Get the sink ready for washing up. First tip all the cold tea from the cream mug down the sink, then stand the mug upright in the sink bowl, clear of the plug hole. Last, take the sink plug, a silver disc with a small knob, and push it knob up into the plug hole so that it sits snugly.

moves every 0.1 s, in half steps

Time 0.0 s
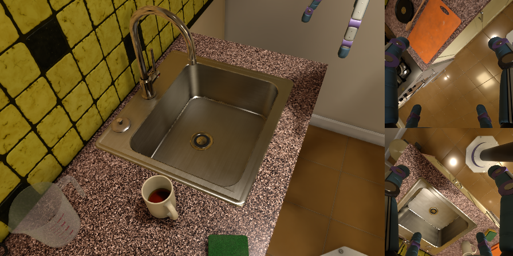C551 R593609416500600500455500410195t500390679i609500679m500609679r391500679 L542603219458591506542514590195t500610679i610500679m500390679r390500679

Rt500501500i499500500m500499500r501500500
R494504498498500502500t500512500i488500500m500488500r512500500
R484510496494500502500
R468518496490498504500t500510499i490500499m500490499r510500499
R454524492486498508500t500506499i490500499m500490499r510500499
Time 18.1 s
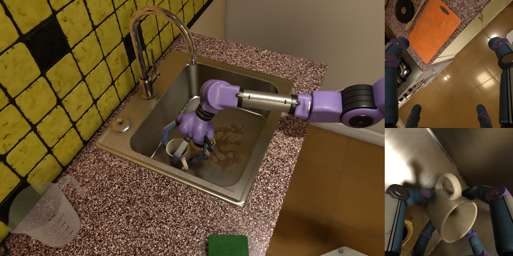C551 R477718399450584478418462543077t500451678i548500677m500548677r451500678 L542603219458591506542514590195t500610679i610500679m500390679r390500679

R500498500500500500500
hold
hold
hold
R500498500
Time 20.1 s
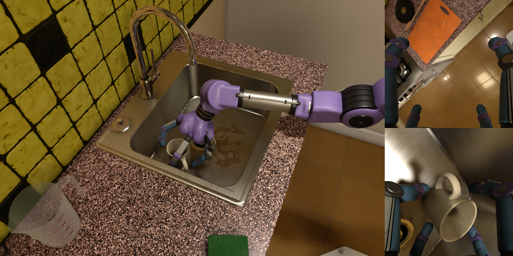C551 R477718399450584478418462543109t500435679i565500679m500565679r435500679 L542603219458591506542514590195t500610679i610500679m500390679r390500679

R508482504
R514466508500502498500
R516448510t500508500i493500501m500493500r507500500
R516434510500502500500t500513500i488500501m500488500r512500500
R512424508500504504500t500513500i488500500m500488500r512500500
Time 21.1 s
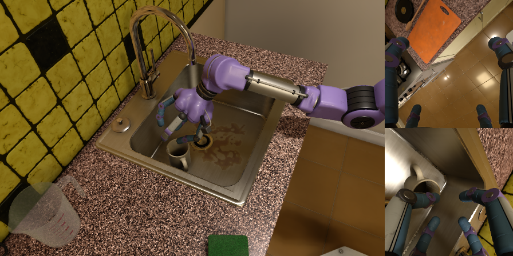C551 R472688401439578489431454556057t500463680i540500679m500540679r461500679 L543603219458591506542514590195t500610679i610500679m500390679r390500679

R434452501500524518500i495500499m500494499r505500499
R432454507500526518500t500504498i496500498m500497498r505500498
R432458511500526518500t500507497i490500496m500491496r510500496
R430462515498524518500t500502499i497500499m500497499r503500499
R432472519498524518500t500504498i492500497m500492497r507500497
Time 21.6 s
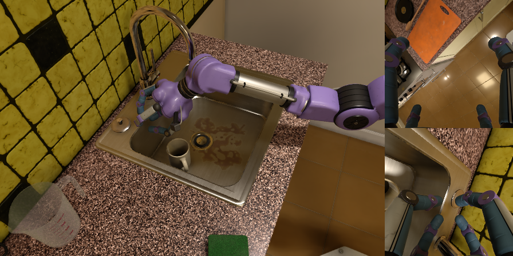C551 R453676403427568503453446569042t500470677i530500676m500531676r470500676 L542603219458591506542514590195t500610679i610500679m500390679r390500679

R440482521498522516500t500508497i488500495m500488495r512500495
R450490516498516514500t500496502i505500503m500504503r495500503
R464494512498512512500
R478498508498508508500
R490500504500504504500t500497501
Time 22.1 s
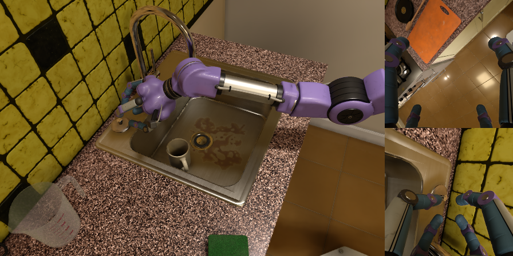C551 R441672408421560512469443576047t500466678i533500679m500533678r467500679 L542603219458591506542514590195t500610679i610500679m500390679r390500679

Rr498500500
hold
hold
R490504502
R478506504500500502500
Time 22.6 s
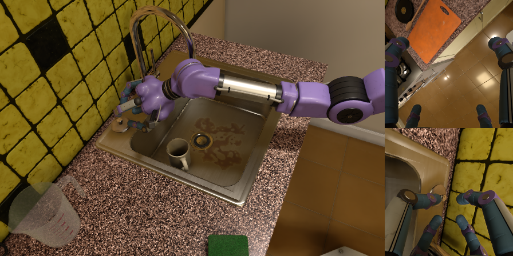C551 R441672408421559513470443576049t500465679i534500679m500534679r465500679 L542603219458591506542514590195t500610679i610500679m500390679r390500679

R466510504
R460514506
R462520506
R472526504
R482526502
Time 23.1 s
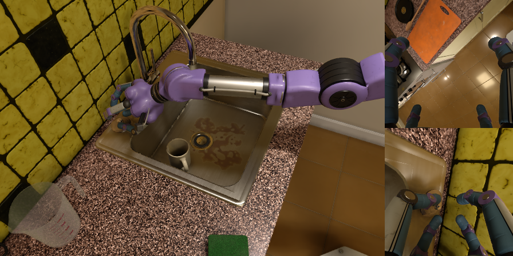C551 R431677410420559513470443576049t500465679i534500679m500534679r465500679 L542603219458591506542514590195t500610679i610500679m500390679r390500679

R490520502
R496512502
hold
R500502500
Rt500505500i494500500m500494500r505500500
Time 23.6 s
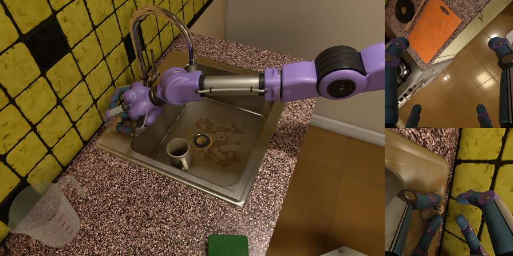C551 R429680410420559513470443576049t500465678i534500679m500534679r465500679 L542603219458591506542514590195t500610679i610500679m500390679r390500679

Rt500511500i488500500m500488500r511500500
Rt500511500i487500500m500488500r512499500
Rt500510500i494500499r511499500
Rt500499500i494500499m500494499r500499499
Rt500503497i494500497m500495497r506499496
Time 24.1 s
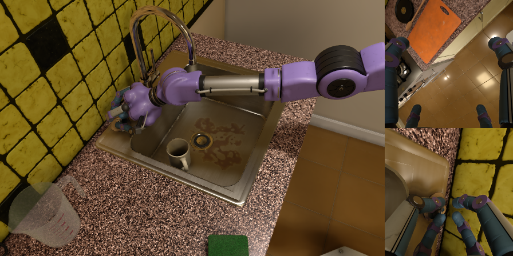C551 R429680410420559513470443576026t500476680i522500679m500521679r475501680 L542603219458591506542514590195t500610679i610500679m500390679r390500679

Rt500509494i487500493m500488493r515498491
Rt500515492i482500489m500483489r521499489
R500498500t500514493i485500491m500485491r520496490
R504490500m500491495r517492492
R508478498i493502496r516489492
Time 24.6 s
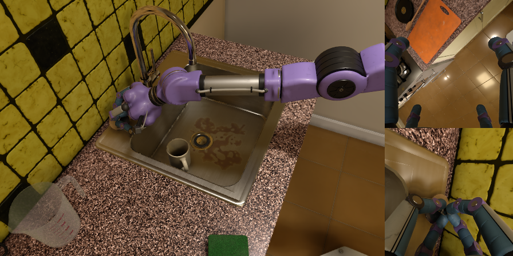C551 R430679410420559513470443576010t500480677i508498671m498510672r480507677 L542603219458591506542514590195t500610679i610500679m500390679r390500679

R512472498r516489491
R512470498
R508482500
Rr516488491
hold
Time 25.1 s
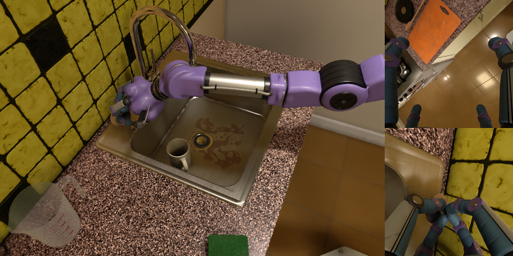C551 R432674409420559513470443576010t500479677i508497671m498509672r480506677 L542603219458591506542514590195t500610679i610500679m500390679r390500679

hold
R508498496500498500500t500512493r516487490
R518500492500496500500
R534500488502492498500
R550498484504488498500r516486491
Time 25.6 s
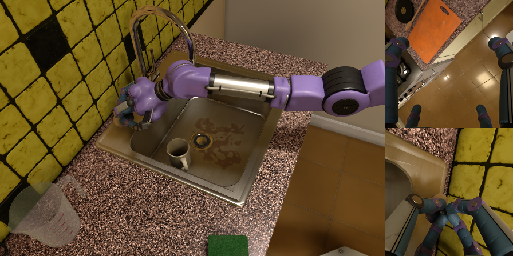C551 R436674408420559511467442575010t500479677i508497671m498509672r480505676 L542603219458591506542514590195t500610679i610500679m500390679r390500679

R570500479506484498500
R584504479504480500500
R590514487504476498500
R592526499504474496500
R586538515504472494500
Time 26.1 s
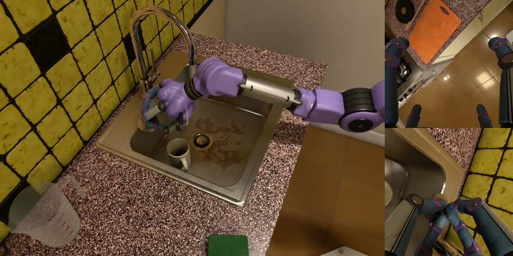C551 R455675403420560501455440566010t500479677i508497671m498509672r480505677 L542603219458591506542513590195t500610679i610500679m500390679r390500679

R578548529504472494500
R568554543504472490500r516485491
R561556553504472488500
R557558559502474488500
R557562557500474486500
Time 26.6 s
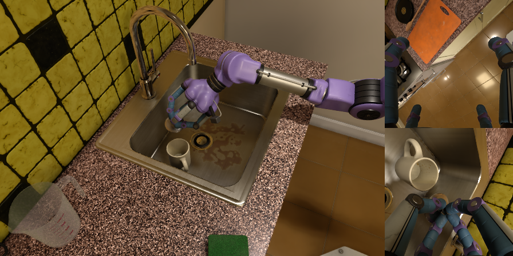C551 R476690414428567483435442549010t500479677i508497671m498509672r480505677 L542603219458591506542513590195t500610679i610500679m500390679r390500679

R558566547500474486500
R558570535498474488500
R556578523496476490500
R550578514496480492500
R536574504498484494500
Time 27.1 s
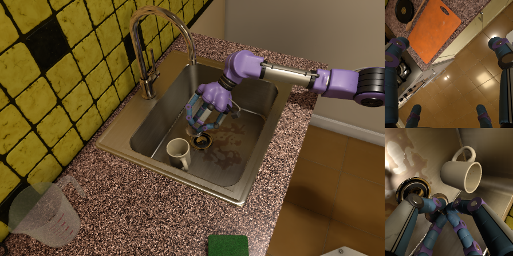C551 R492710421440573466420450534010t500479677i508497671m498509672r480504677 L542603219458591506542514590195t500610679i610500679m500390679r390500679

R526568500498490496500
R514552500498494496500
R508536500
R502518500
hold
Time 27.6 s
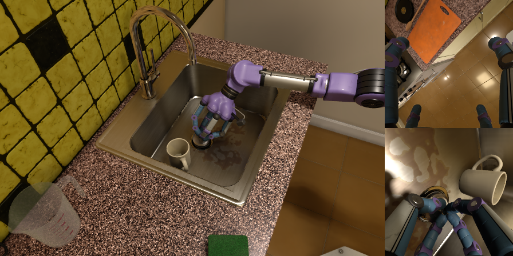C551 R496722421444574462417453530010t500479677i508497671m498509672r480504677 L542603219458591506542514590195t500610679i610500679m500390679r390500679

hold
hold
R500500500
R500504500502498500500
R500508500
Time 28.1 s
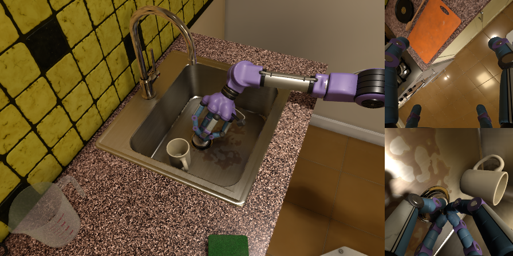C551 R496723421444574463417453529010t500479677i508497671m498509672r480504677 L542603219458591506542514590195t500610679i610500679m500390679r390500679

R502508500
R502510502
R500512502t501513493r515486491
R500512500
R500514498
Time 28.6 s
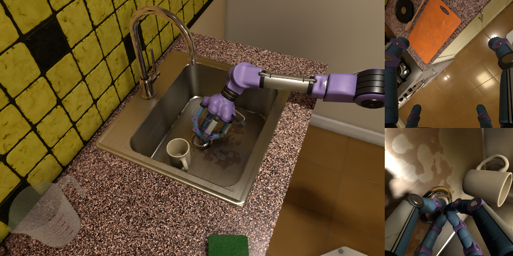C551 R496724422444574462417452529010t500479677i507497671m497509672r479504677 L542603219458591506542514590195t500610679i610500679m500390679r390500679

R502518498
R502520498
R502524498
R500500500500500500500t501511494i494504496m502495497r517484490
R500500500500500498500t500510495i495502497m503493496r519495490
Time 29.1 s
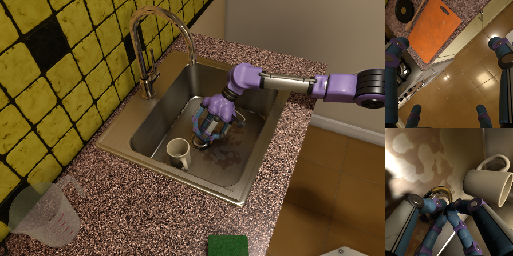C551 R496725422444574462417452529010t500480676i507498671m497509672r478504677 L543603219458591506542514590195t500610679i610500679m500390679r390500679

hold
R500502498
hold
hold
Rr518496490
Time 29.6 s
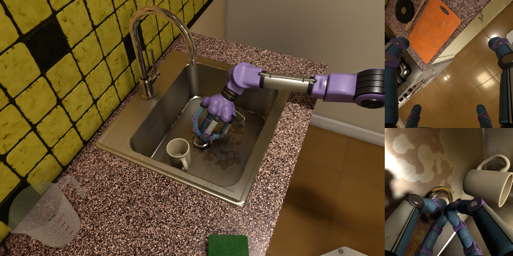C551 R496725422445574462417453529009t500480676i507498671m497510672r479506677 L542603219458591506542514590195t500610679i610500679m500390679r390500679

Rt500505498i497501499m501497498r509497496
Rt500499500i501500500m500501500r500499500
R500502498t500497500i503500500m500502500r498500500
Rt500496500i504500500m500504500r497499500
hold
